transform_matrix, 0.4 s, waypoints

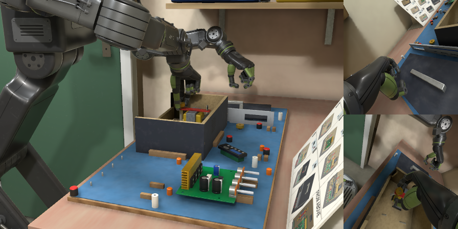R 388 19 88, -1 -1 -100, 24 97 -1, 34, tips 15 22 125, 23 71 126, 7 71 125, -10 41 63, -21 39 58. L 582 241 86, 13 -12 -98, -75 63 -17, 11, tips 18 -28 106, 18 -66 108, 6 -43 74, -10 -40 66, -22 -39 60. Base. Camera 500 -1087 390, -12 95 -29, 99 12 -1
right matrix: -0.971 0.238 -0.011 0.388 0.238 0.971 -0.010 0.019 0.008 -0.012 -1.000 0.088; gripper: 0.034; thumb: 0.015 0.022 0.125; index: 0.023 0.071 0.126; middle: 0.007 0.071 0.125; ring: -0.010 0.041 0.063; little: -0.021 0.039 0.058
left matrix: -0.643 -0.755 0.130 0.582 -0.766 0.633 -0.116 0.241 0.005 -0.175 -0.985 0.086; gripper: 0.011; thumb: 0.018 -0.028 0.106; index: 0.018 -0.066 0.108; middle: 0.006 -0.043 0.074; ring: -0.010 -0.040 0.066; little: -0.022 -0.039 0.060
base: 0.000 0.000 0.000

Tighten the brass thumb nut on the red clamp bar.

right matrix: -0.933 -0.359 -0.008 0.390 -0.359 0.933 -0.005 0.020 0.009 -0.002 -1.000 0.090; gripper: 0.033; thumb: 0.015 0.022 0.124; middle: 0.006 0.070 0.125; ring: -0.010 0.041 0.065; little: -0.021 0.039 0.060
left matrix: -0.643 -0.754 0.130 0.582 -0.766 0.633 -0.116 0.240 0.005 -0.174 -0.985 0.086; middle: 0.006 -0.043 0.075; little: -0.021 -0.039 0.060
